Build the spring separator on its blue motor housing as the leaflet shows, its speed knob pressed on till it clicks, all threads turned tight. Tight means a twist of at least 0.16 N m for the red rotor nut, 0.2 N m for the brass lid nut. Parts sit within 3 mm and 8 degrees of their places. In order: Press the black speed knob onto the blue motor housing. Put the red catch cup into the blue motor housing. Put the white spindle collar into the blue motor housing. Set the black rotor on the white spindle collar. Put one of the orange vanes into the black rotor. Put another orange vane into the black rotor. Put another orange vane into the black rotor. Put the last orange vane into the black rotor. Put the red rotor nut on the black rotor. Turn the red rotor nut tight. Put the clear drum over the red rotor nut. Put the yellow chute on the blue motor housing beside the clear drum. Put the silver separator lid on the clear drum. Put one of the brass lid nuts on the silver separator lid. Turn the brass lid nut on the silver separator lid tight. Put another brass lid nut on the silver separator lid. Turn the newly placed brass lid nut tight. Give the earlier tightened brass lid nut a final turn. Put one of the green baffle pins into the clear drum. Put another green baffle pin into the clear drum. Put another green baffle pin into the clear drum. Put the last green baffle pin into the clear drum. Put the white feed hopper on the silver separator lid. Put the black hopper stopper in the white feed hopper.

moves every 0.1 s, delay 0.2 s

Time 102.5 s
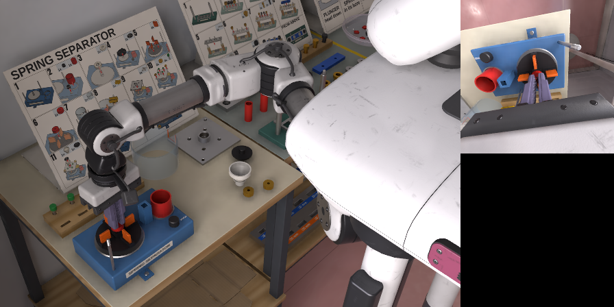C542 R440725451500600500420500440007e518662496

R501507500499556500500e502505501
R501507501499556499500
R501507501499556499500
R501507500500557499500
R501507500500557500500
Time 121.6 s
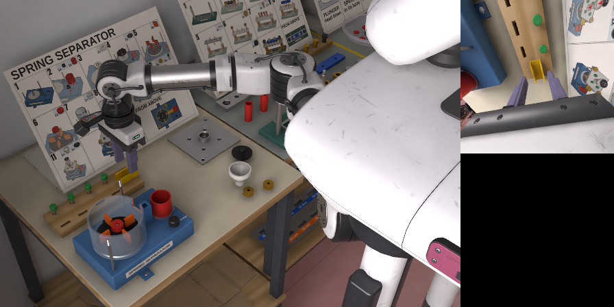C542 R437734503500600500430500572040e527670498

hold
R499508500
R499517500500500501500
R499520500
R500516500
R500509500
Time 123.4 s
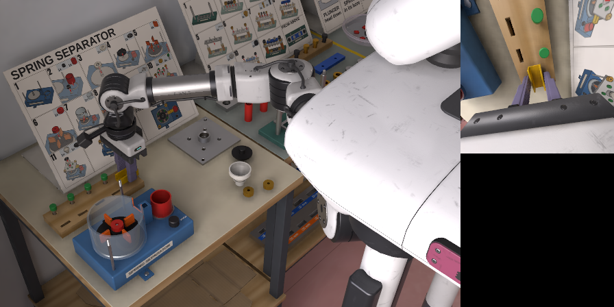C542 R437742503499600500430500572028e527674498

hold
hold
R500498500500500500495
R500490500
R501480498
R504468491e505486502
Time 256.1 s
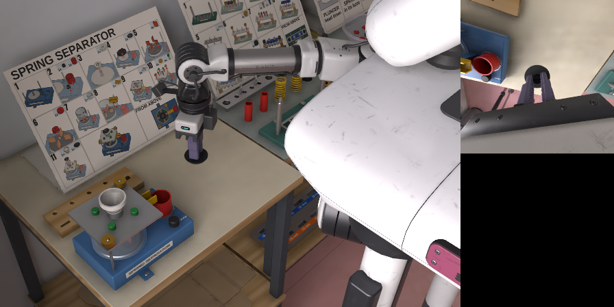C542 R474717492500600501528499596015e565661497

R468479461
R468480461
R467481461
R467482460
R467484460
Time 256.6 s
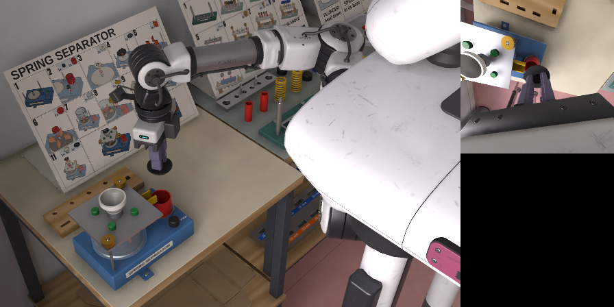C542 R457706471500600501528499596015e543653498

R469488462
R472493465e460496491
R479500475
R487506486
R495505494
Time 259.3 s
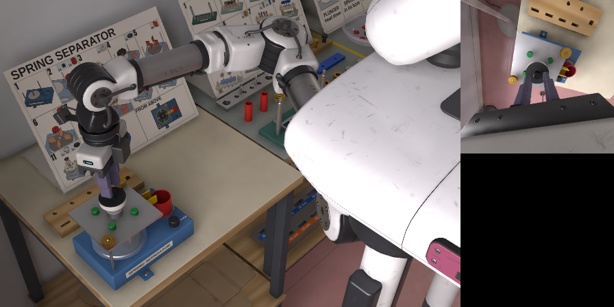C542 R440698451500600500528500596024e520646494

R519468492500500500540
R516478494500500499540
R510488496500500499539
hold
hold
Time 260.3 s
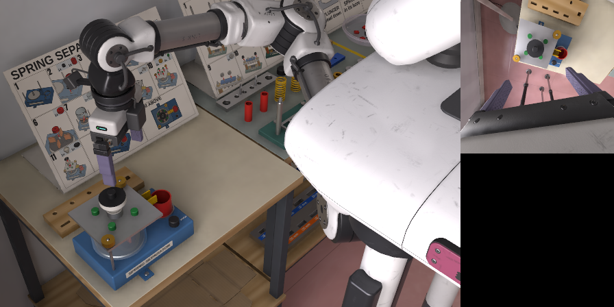C542 R449680448500600501528499596110e526638493

hold
hold
hold
hold
hold
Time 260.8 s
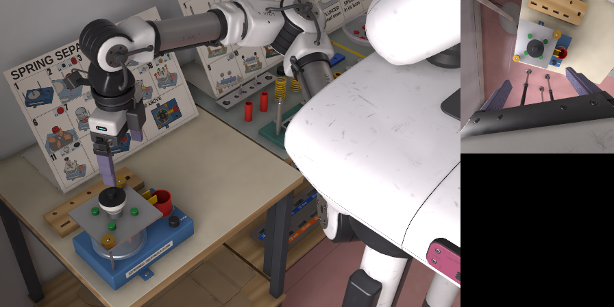C542 R449680448501600501528499596110e526638493

done
